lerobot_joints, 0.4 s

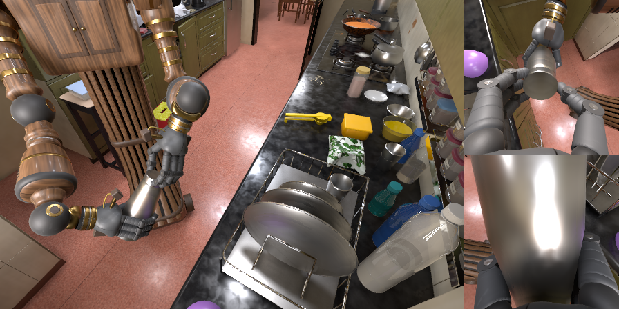R joints 39 -11 39 45 -82 -19, 620 66 100, -10 79 -60, 96 23 15, 35, tips 0 -33 143, 23 20 145, 0 20 145, -23 19 145. L joints 19 4 103 -140 101 -144, 583 125 234, 25 -57 -78, -93 -38 -2, 51, tips 0 33 144, 23 -28 146, 0 -36 146, -23 -26 146. Torso joints 948. Camera 1033 184 721, -66 24 -71, 33 94 0
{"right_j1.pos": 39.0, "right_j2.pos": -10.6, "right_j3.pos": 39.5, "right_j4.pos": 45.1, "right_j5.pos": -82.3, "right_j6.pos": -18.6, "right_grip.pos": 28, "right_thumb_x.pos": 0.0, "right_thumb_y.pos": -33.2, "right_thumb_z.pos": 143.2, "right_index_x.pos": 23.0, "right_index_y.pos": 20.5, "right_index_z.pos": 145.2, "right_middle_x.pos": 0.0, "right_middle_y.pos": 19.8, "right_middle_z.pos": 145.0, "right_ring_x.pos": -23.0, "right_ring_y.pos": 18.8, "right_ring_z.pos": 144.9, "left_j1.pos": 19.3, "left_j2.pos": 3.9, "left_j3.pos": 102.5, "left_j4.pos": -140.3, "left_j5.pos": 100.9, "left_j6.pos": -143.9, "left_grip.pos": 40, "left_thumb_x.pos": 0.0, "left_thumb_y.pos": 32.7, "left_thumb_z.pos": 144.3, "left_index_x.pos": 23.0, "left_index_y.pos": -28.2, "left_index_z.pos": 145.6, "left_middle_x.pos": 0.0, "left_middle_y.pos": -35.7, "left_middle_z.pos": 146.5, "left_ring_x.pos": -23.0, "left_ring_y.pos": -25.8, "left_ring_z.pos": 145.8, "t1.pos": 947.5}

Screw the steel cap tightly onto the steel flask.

{"right_j1.pos": 39.8, "right_j2.pos": -10.6, "right_j3.pos": 38.4, "right_j4.pos": 45.0, "right_j5.pos": -83.0, "right_j6.pos": -18.9, "right_grip.pos": 17, "right_thumb_x.pos": 0.0, "right_thumb_y.pos": -27.2, "right_thumb_z.pos": 142.2, "right_index_x.pos": 23.0, "right_index_y.pos": 16.5, "right_index_z.pos": 144.2, "right_middle_x.pos": 0.0, "right_middle_y.pos": 16.8, "right_middle_z.pos": 144.0, "right_ring_x.pos": -23.0, "right_ring_y.pos": 15.8, "right_ring_z.pos": 143.9, "left_j1.pos": 19.5, "left_j2.pos": 4.0, "left_j3.pos": 102.5, "left_j4.pos": -140.2, "left_j5.pos": 101.4, "left_j6.pos": -144.8, "left_grip.pos": 29, "left_thumb_x.pos": 0.0, "left_thumb_y.pos": 0.9, "left_thumb_z.pos": 132.3, "left_index_x.pos": 23.0, "left_index_y.pos": -10.5, "left_index_z.pos": 140.3, "left_middle_x.pos": 0.0, "left_middle_y.pos": -11.0, "left_middle_z.pos": 140.7, "left_ring_x.pos": -23.0, "left_ring_y.pos": -11.6, "left_ring_z.pos": 142.0, "t1.pos": 947.6}
